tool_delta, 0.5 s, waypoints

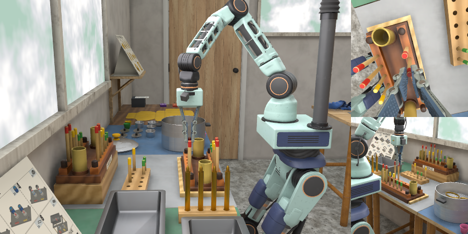R 52 358 1301, 1 100 0, -100 1 -2, 10. Base. Camera 541, 0 21 98, 100 0 0

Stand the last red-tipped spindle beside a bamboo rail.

R499500508500500500515
